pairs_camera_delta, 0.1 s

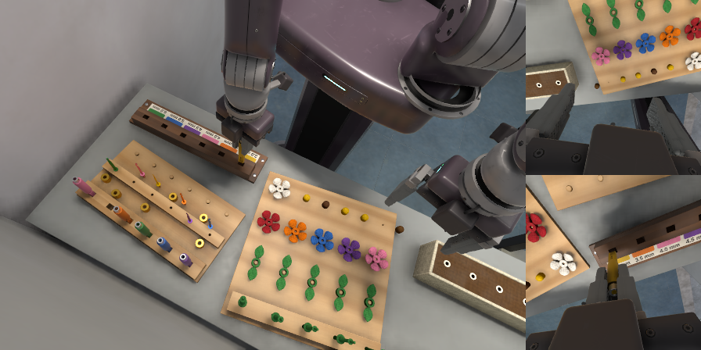R -42 -64 619, -10 41 91, -79 -59 18, 14. L 243 69 456, -9 41 91, -71 -67 23, 94. Base. Camera 663, 10 -41 -91

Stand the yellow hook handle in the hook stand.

R: position x=+0 y=-1 z=+0 rotation rx=+0.2 ry=-0.2 rz=-0.2 grip=-14 | L: position x=+0 y=+0 z=+0 rotation rx=-0.1 ry=+0.0 rz=+0.0 | base forward=+0 left=+0 turn_left=+0.0
